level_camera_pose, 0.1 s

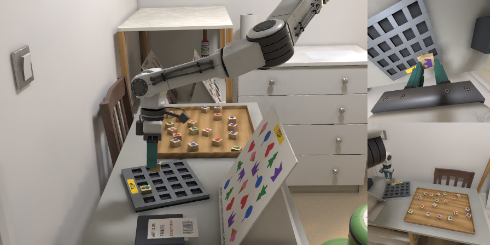R -108 538 1110, -7 99 -14, 7 -13 -99, 29. Base. Camera 660, -1 36 93, 100 3 0
R473635527493599486507487401029 B500500500

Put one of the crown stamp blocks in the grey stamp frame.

R469643521491598484523487404000
